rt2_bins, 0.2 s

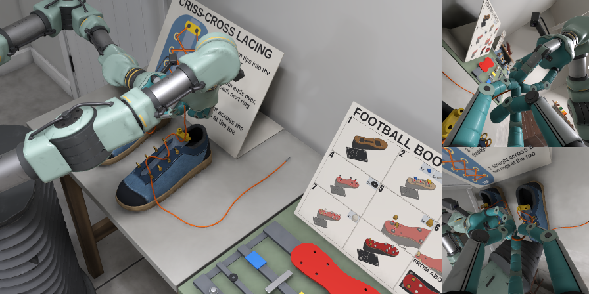R 585 40 233, -23 47 -85, -19 -88 -43, 12, tips 0 -13 146, 12 7 147, -12 9 147. L 574 55 220, 59 -80 8, -6 6 100, 9, tips 0 -28 100, 6 0 144, -4 -1 144. Base. Camera 543 -878 1000, 9 71 -70, 99 -13 0

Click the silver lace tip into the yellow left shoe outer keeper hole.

0 127 128 128 124 120 130 235 128 128 128 128 128 128 128 128 128 128 128 128 128 128 128 230 128 128 128 128 128 128 128 128 128 128 128 128
